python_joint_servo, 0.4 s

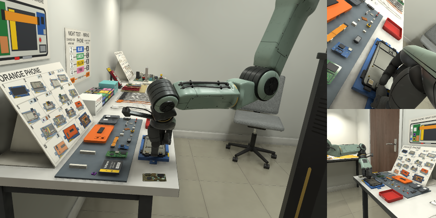R joints -86 13 78 -33 -109 116, 227 412 16, 0 0 -100, 81 -59 0, 0, tips 22 45 129, 24 67 131, 8 54 76, -14 52 67. Torso joints 700. Base. Camera -387 771 376, 82 -50 -27, -50 -86 8
arm.servo_j([-1.496, 0.227, 1.363, -0.576, -1.911, 2.019])
arm.gripper.move(0.000)
arm.move_thumb(0.022, 0.045, 0.129)
arm.move_index(0.024, 0.067, 0.131)
arm.move_middle(0.008, 0.054, 0.076)
arm.move_ring(-0.014, 0.052, 0.067)
torso.move(0.700)
base.move(0.000, 0.000, 0.000)

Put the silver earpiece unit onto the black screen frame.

arm.servo_j([-1.496, 0.226, 1.357, -0.574, -1.905, 2.023])
arm.move_thumb(0.023, 0.049, 0.127)
arm.move_index(0.025, 0.063, 0.129)
